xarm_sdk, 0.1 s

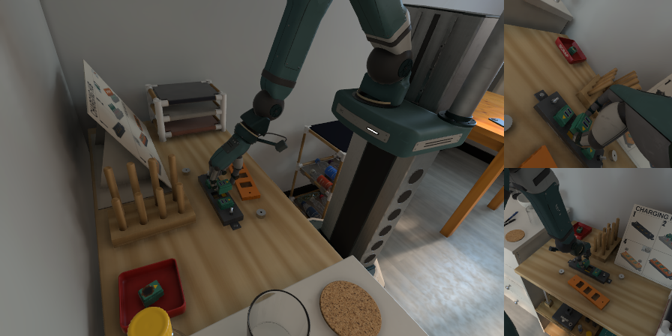R 547 29 847, 3 -11 -99, 98 20 1, 22, tips 15 20 125, 15 69 126, 7 45 65. Camera 727 548 1298, -36 -73 -58, -92 39 8
arm.set_servo_cartesian([546.8, 29.0, 846.8, 179.5, 6.8, 101.2])
arm.set_gripper_position(193)
arm.move_thumb(14.6, 20.0, 124.6)
arm.move_index(15.3, 68.8, 125.8)
arm.move_middle(6.6, 44.9, 64.8)

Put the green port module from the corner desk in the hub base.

arm.set_servo_cartesian([553.0, 14.1, 837.5, 179.6, 6.9, 99.5])
arm.set_gripper_position(58)
arm.move_thumb(15.1, 26.8, 123.7)
arm.move_index(16.0, 61.9, 124.5)
arm.move_middle(6.6, 44.3, 65.1)
